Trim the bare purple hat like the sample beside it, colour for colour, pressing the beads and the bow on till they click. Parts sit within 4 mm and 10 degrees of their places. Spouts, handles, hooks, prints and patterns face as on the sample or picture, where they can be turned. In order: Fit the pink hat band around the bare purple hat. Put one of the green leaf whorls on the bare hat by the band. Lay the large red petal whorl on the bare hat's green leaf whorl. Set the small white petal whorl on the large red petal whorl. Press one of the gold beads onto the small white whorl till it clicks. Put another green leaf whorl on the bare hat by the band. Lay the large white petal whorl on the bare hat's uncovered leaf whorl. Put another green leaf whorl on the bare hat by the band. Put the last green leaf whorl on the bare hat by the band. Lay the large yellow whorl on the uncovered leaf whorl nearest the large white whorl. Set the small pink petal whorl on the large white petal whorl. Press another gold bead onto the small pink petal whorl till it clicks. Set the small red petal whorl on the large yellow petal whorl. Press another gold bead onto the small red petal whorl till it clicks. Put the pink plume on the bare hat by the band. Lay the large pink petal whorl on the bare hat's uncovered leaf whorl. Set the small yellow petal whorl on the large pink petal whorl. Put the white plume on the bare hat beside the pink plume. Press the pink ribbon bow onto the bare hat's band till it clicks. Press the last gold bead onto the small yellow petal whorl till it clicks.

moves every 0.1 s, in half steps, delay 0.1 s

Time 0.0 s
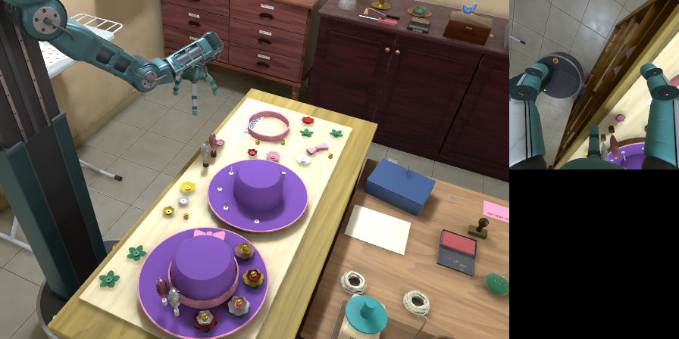C542 R454724587500600500590500457148t500416653i573542653m427542653e422669534

hold
R503498500502502497500
R507498498509508492500
R516498495512516487500
R523496493515522486500
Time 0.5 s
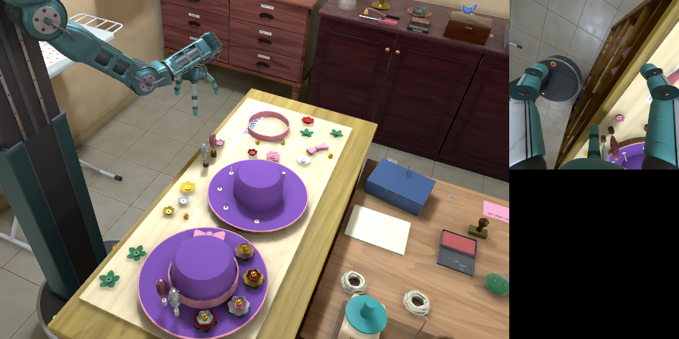C542 R455724587504600504588498453148t500416653i573542653m427542653e420671533

R532494491515528486500
R536494492516532489500
R540494493514532491500
R540494493513534492500
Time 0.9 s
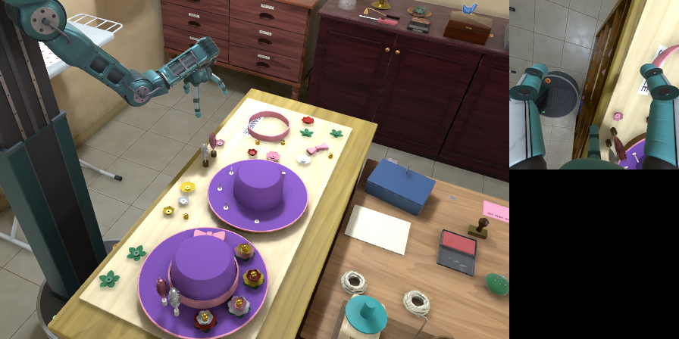C542 R463722585515598513576497435148t500416653i573542653m427542653e417677526

R540494493515534494500
R543494493514534495500
R543494493512534497500
R544492491514534498500
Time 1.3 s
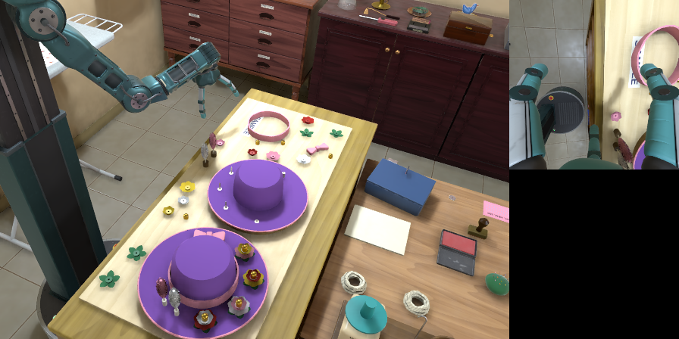C542 R472721584523596517557501418148t500416653i573542653m427542653e417679522

R544492491514534498500
R546492492516534499500
R546494492516534499500
R546494492514534501500
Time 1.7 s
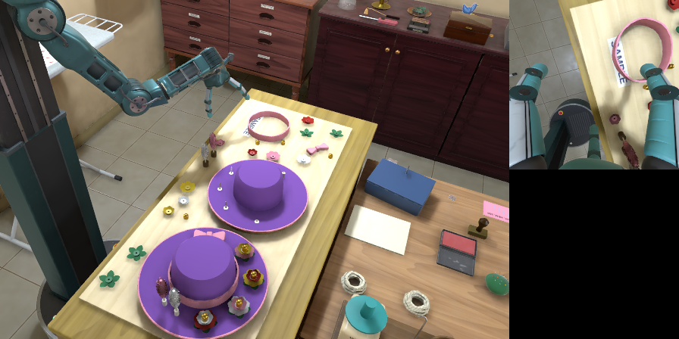C542 R482719582528594521535511407148t500416653i573542653m427542653e417680519

R546494492516534502500
R549492492516534502500
R549494492516534502500
R548496493516534502500
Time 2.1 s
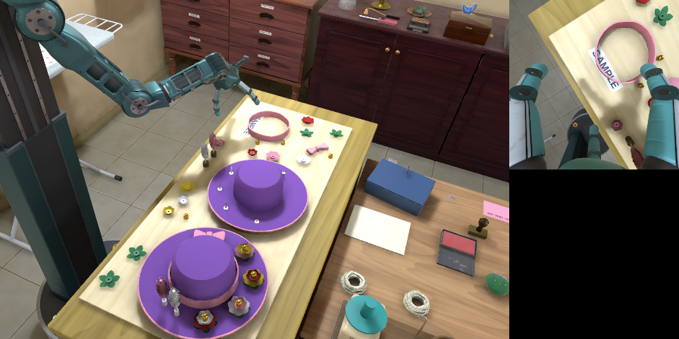C542 R492718580532592524510522403148t500416653i573542653m427542653e419680517

R549498492516532505500
R549502492515532506500
R549508492516532509500
R549512492514534511500
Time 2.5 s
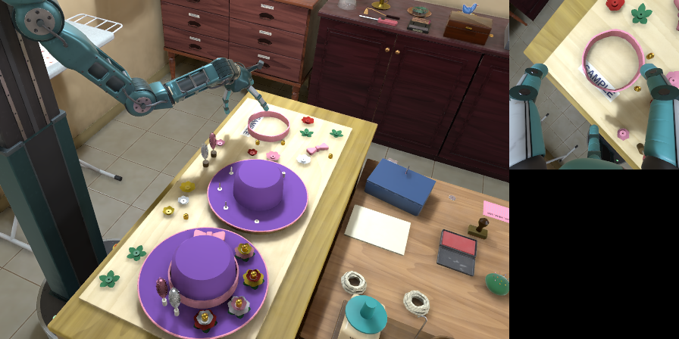C542 R503718579534590526485533407148t500416653i573542653m427542653e422678516

R549516492514534511500
R546522492513532512500
R545524494509530514500
R545524494508530516500
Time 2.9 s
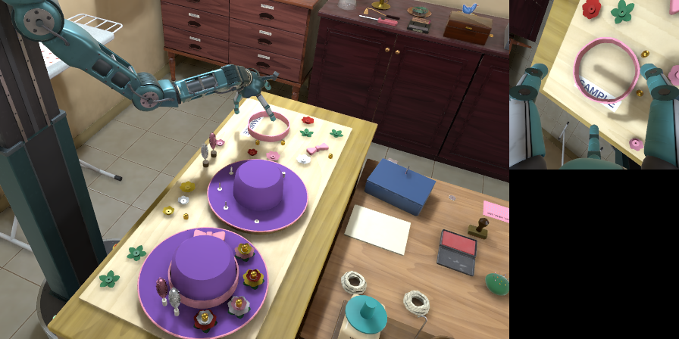C542 R513722577532591528460540418148t500416653i573542653m427542653e427674517

R538522493505526516500
R526516495502518514500
R514508498501510508500
hold
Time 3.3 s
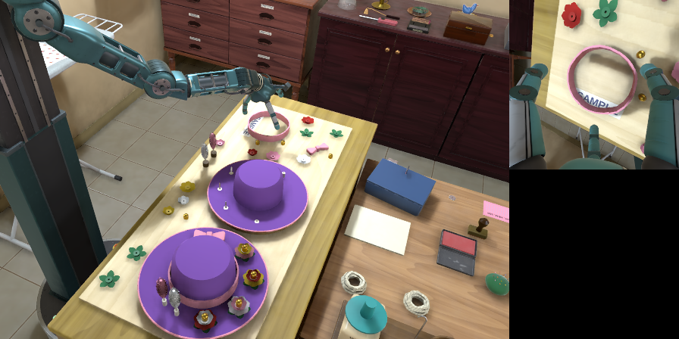C542 R520726576526593526442536427148t500416653i573542653m427542653e436665520

hold
hold
hold
hold
R500486500503500492500t500503500i497498500m503498500
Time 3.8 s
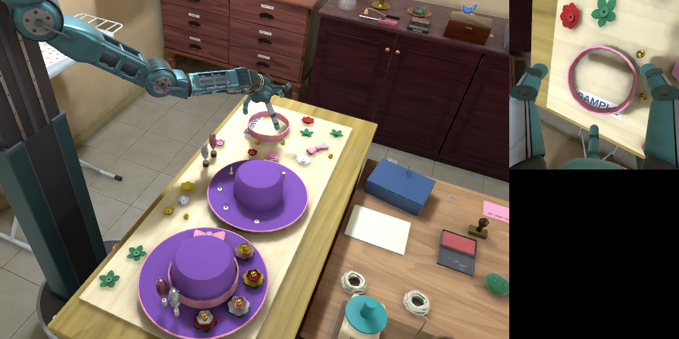C542 R520726576526593526441536428148t500416653i573542653m427542653e437664521

R498466499508498483500t500509500i492496500m508496500
R495438494513498477500t500512500i490494500m510494500
R489416484513498472500t500510500i491495500m509495500
R476422459512500474500t500508500i491495500m509495500
